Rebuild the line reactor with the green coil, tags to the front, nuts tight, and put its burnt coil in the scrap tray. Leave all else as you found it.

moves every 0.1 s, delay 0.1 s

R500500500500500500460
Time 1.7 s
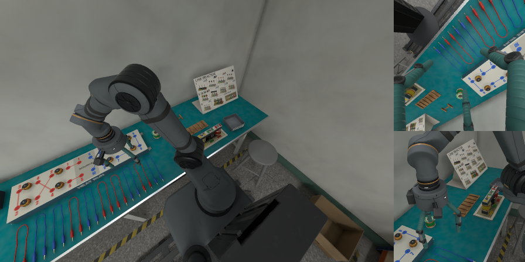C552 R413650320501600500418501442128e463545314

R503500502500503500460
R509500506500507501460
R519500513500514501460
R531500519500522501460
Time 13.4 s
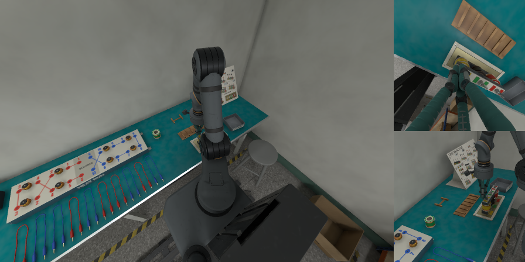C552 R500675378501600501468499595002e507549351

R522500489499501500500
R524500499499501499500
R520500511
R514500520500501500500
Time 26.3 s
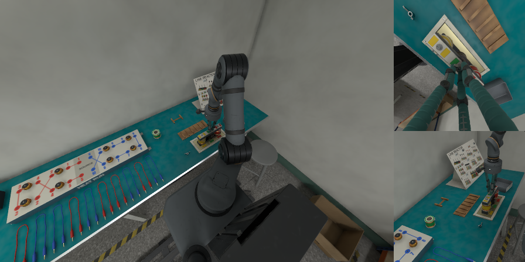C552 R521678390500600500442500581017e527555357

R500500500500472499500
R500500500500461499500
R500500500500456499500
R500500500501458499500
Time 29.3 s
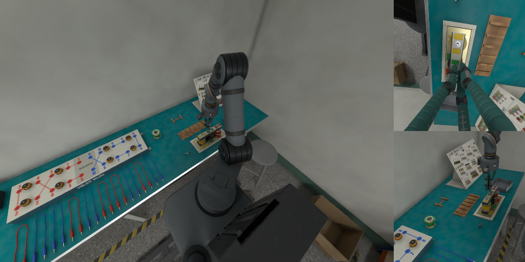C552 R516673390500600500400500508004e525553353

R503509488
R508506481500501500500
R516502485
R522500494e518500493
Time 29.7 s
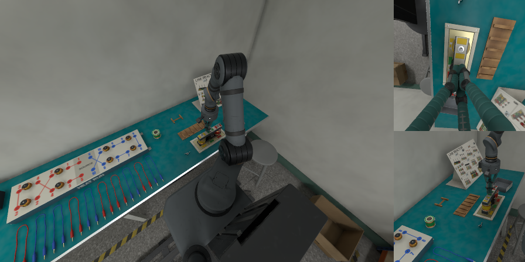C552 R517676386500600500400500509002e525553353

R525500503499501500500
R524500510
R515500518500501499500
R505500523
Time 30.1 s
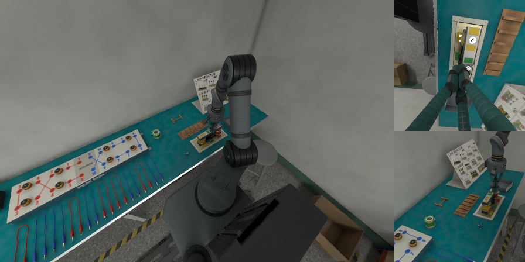C552 R526676386499600500400499510002e532554352

R494499523501501499500
R485499520
R478500514501501500500
R475500506
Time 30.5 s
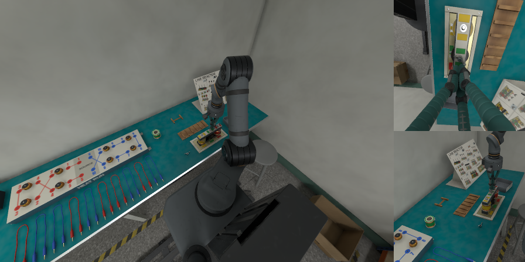C552 R524676395500600499401500511002e530557357

R479500493501501500500
R484499482
R491499476500501501500
R498500474
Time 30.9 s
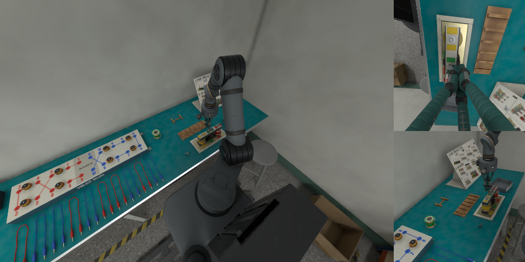C552 R516676393500600501401500512002e525556356

R509500478
R518500486499501500500
R524500495
R525500503499502500500
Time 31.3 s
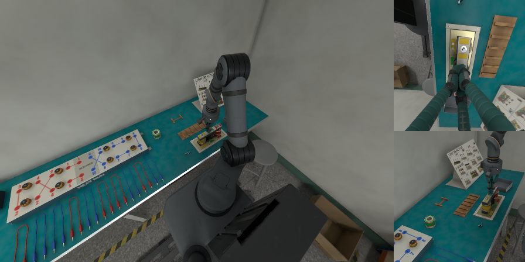C552 R519676385500600501401499513002e528553351

R522500513
R516500520
R503500522500501499500
R491499522501501499500
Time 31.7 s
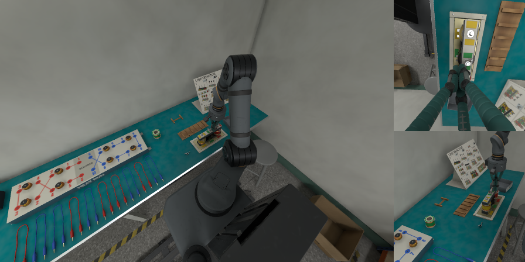C552 R527676389499600499401499515002e533555354

R483500519
R478500513501501500500
R477500502
R479499490
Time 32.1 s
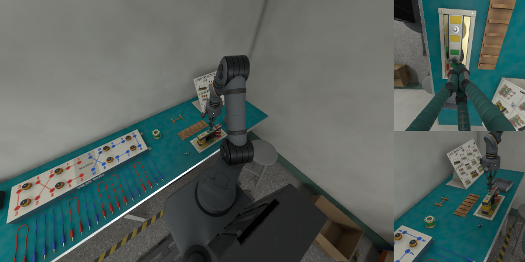C552 R521676396500600500401500516002e528557358

R484499481500501501500
R492500476
R502500475499501500500
R511500478499501500500
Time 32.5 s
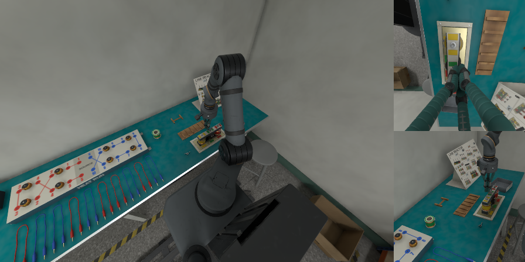C552 R515676390500600501401499517002e525554354

R518500488
R524500497499501500500
R525500505
R522500513500502500500
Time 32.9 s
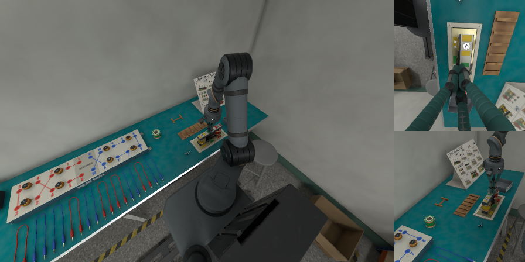C552 R522676384500600500402499518002e529553351

R512500520
R500500523
R490500523
R483500519501501499500
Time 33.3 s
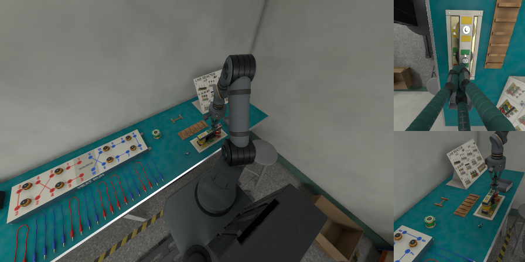C552 R527676391499600499402499520002e532555355

R477499510
R476499500
R481500489
R486500480500501501500e496495488
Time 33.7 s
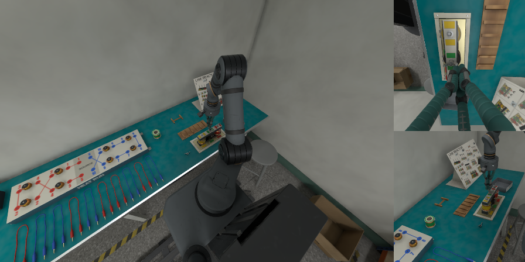C552 R519675396500600500402500521002e526556358

R493500475
R502500474
R512500481499501500500
R520500490
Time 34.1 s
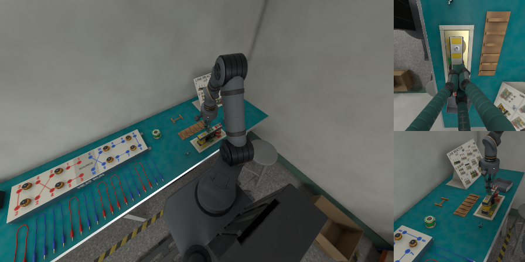C552 R516675387500600501402499522002e525553352

R525500498499502500500
R526500505
R519500515
R511500522500501499500
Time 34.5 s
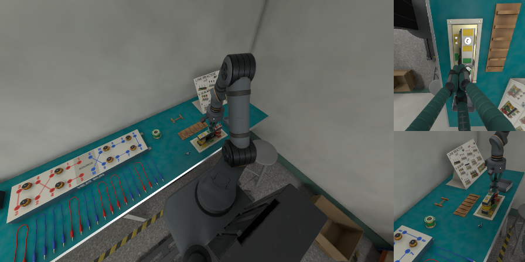C552 R525675385499600500403499523002e531553351

R499500523
R489499522
R481499517501501500500
R478499512
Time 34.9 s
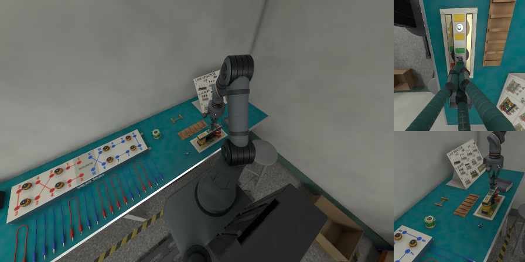C552 R525675394500600499403500524002e531556356

R484494507
R495489503
R509488499
R517491497
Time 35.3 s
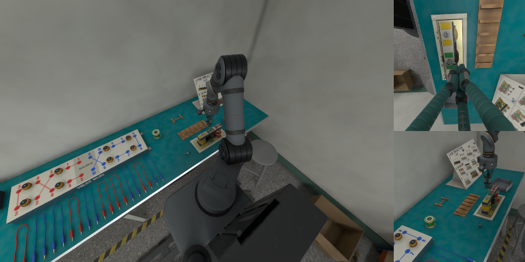C552 R519673397500600500403500525002e527556357

R514496497
R506498498
hold
R500500500
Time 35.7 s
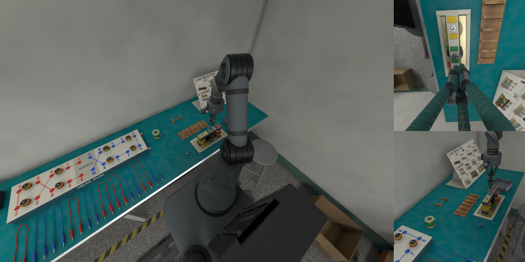C552 R524670396499600500403499525002e530554354

hold
hold
hold
R500500500
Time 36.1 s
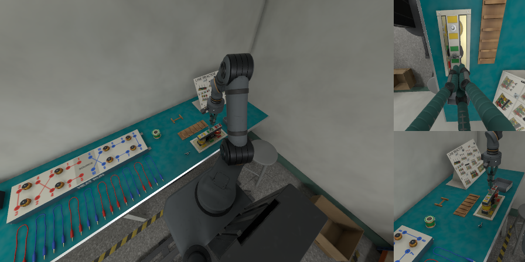C552 R524670396500600500403500525002e531554354

R500500499500500500536
R497500495500502500500
R494500490500503500500
R492503485500504500500
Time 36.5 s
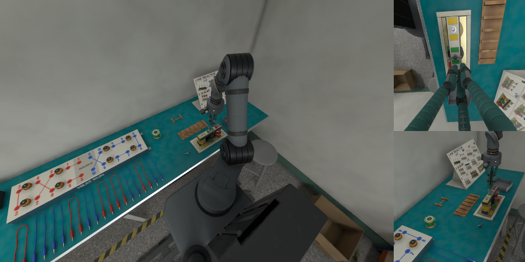C552 R524670395500600500404500527013e530554354

R491507484500505500500
R494514490
R498520497
R500514500
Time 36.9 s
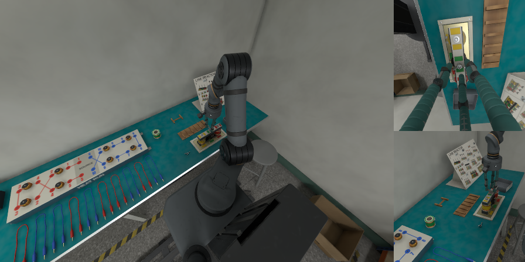C552 R521674390500600500405500532038e528553353

hold
hold
R500500500
hold
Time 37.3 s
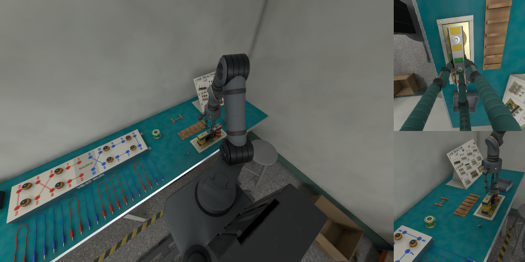C552 R521677390500600500405500532038e528555355

R500500501500500500462
hold
R500500499
hold
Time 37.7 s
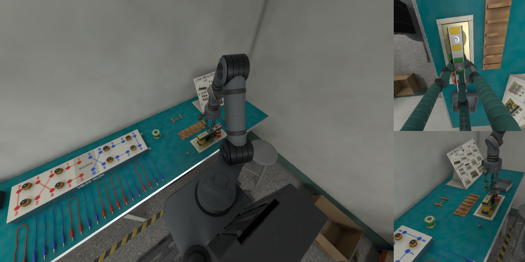C552 R521677390500600500405500532031e528555355

hold
hold
hold
hold
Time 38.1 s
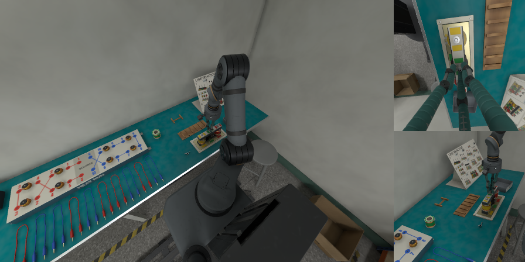C552 R521677390500600500405500532017e528555355

hold
hold
R500499500500491500500
R500499500500475500500
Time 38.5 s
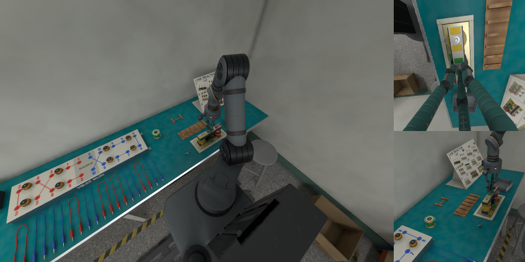C552 R521677390500600500405500530016e528555355

R501498500500461500500
R501497500500452500500
R501496500500447499500
R501496500500445499500
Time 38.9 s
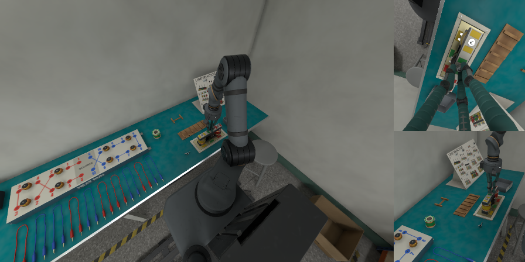C552 R521677389499600500405499470016e529555354

R501495500501445499500
R501495500501446499500
R501495500501446499500
R501495500501445499500e504501495
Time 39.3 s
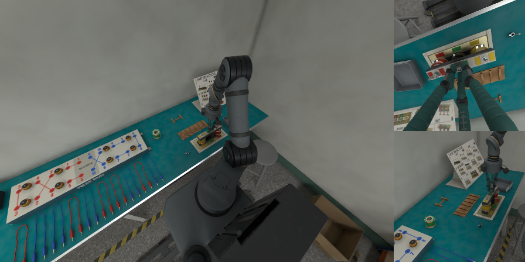C552 R521677389499600500457500410016e530556354

R501495501501449498500e503501494
R501498500500455499500
R500501500500467500500
R500502500500485500500
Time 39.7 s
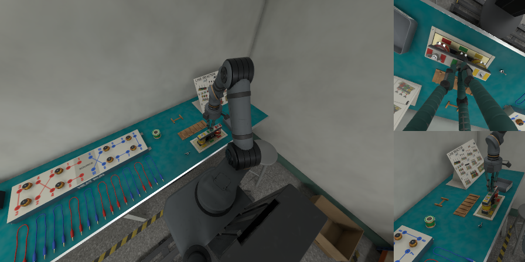C552 R522676390499600500527500404016e531556353

hold
hold
R500495500
R499491499
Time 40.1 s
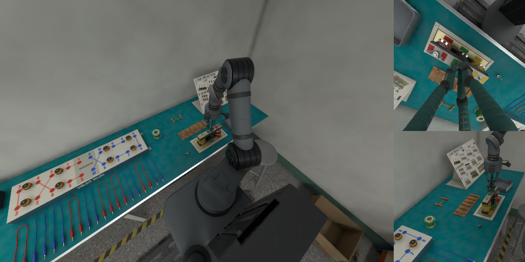C552 R521676390499600500534501406016e531557352

R492488495500504500500
R481488490500510500500
R468493485499515500500
R458498480499519500500
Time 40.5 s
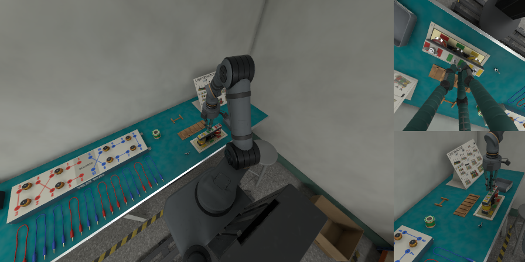C552 R516671387500600501524501403016e529554349

R453502478500520500500
R453504477500521501500
R453507477499521501500
R454510477499521501500
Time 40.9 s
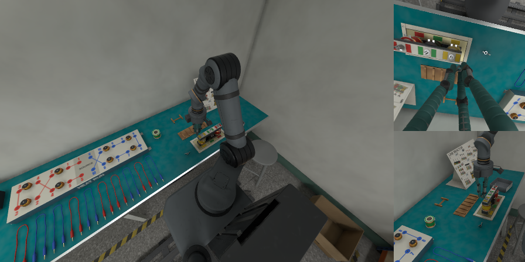C552 R496672378500600501494501400016e517551346

R454515478499521501500
R456519478499521501500
R460526480500521501500
R464533483500521501500e465522503
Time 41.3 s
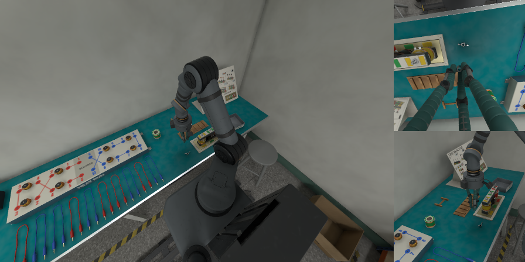C552 R477679368501600500464500407016e501554346

R472539487500521502500e467529507
R481542491500520502500e470532510
R490536496500516501500
R496527499500512501500
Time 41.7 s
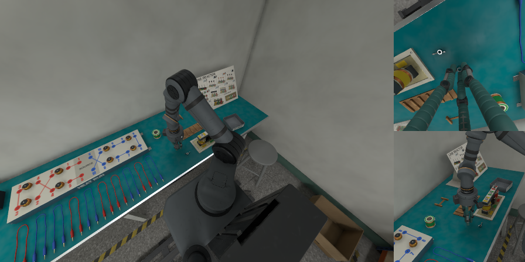C552 R466697363501600500438501421016e485566349

R500518500
R501511500500502501500
R500505500
hold
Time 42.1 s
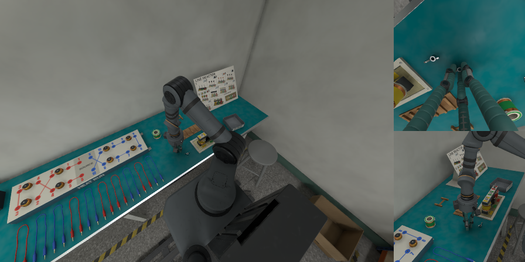C552 R465704363500600500432500427016e481573351

hold
R500501500500500500521
hold
hold
hold
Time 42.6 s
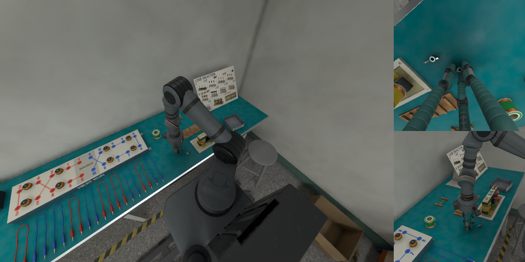C552 R465704363500600500432500427025e481574352

hold
hold
R500494500
R500485500
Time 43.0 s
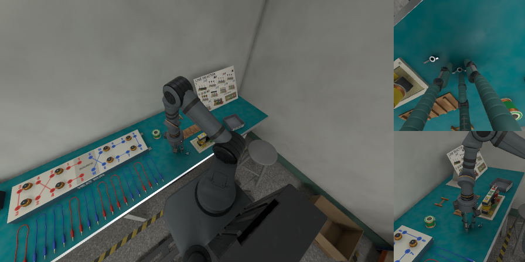C552 R465704363500600500432500427038e481574352

R502476501500506500500
R503470502500518500500
R510465505500531500500
R519460510499541500500
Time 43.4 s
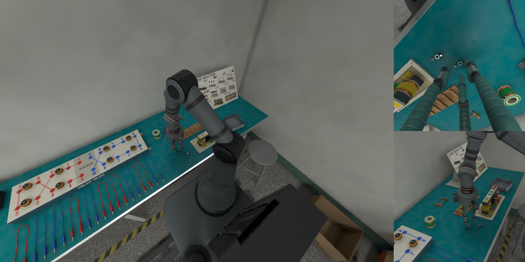C552 R466693363499600501420500440038e485566349

R529460515499547500500
R537466519499549500500
R544474523499549500500
R547481525499549500500
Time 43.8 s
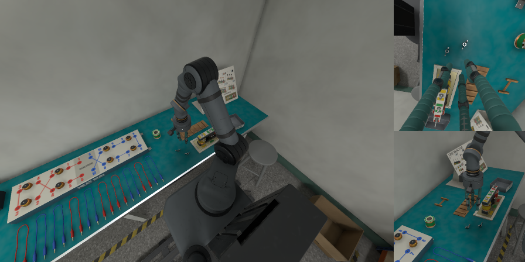C552 R479677370499600500400499506038e501554346

R548486526500548500500
R549490526500548499500
R549493526500548499500e531502505
R549495527500548500500
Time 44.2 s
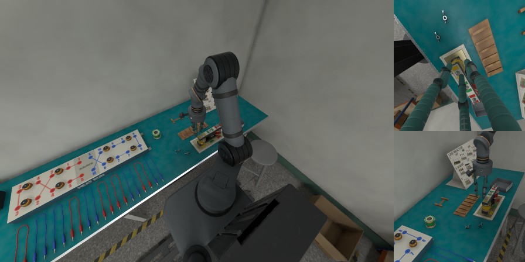C552 R500671381499600500430500571038e516551347

R550497526500548500500
R549499527500548500500
R547500526500546499500
R545500524500543499500
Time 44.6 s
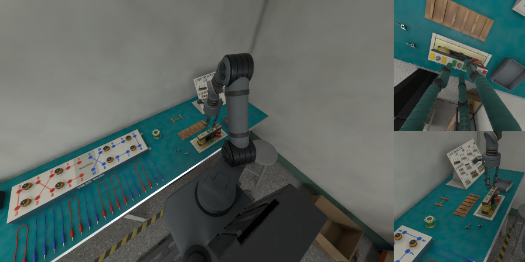C552 R522669393499600500496500600038e529553351

R536500519501535499500
R524500513501523499500
R512500507501512499500
R504500503501505499500
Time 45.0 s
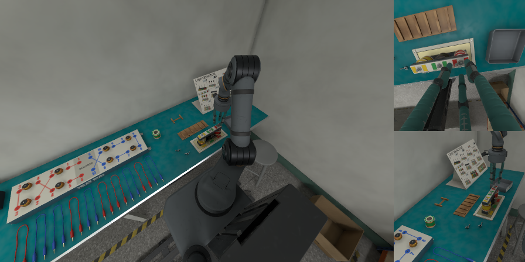C552 R535669400499600500540500592038e537556355

R501500501
hold
hold
hold
R498507501499501500500
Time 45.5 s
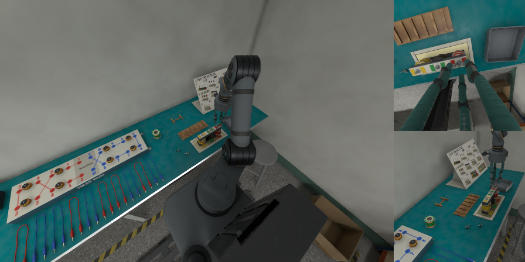C552 R536669400500600501543499590038e537556356

R498514501
R499520501
R499521500
R500514500
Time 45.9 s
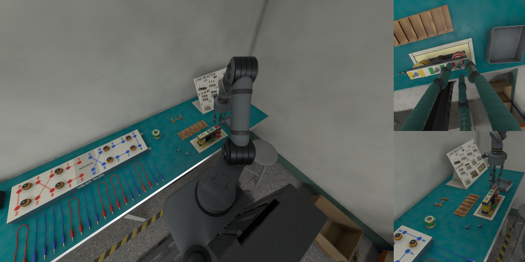C552 R536675401500600500543500590038e537559359

hold
hold
hold
R500500499500501500462
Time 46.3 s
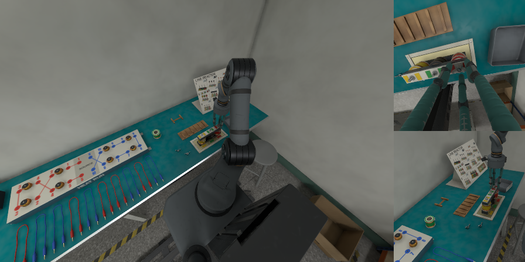C552 R535678401500600500543500590038e537560361

hold
R499500500500500500500
hold
hold
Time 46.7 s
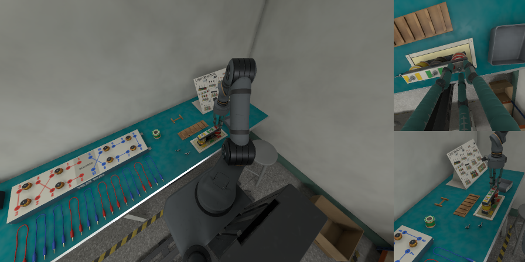C552 R535678401500600500544500590027e537560361

hold
hold
hold
R500500500500498500500
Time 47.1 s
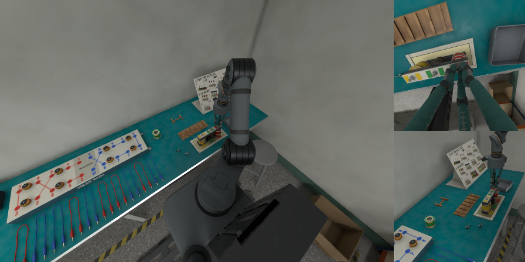C552 R535678401500600499544500590017e536560361

R500500500501486500500
R500499500501472500500
R500499500500461500500
R500499500500456500500
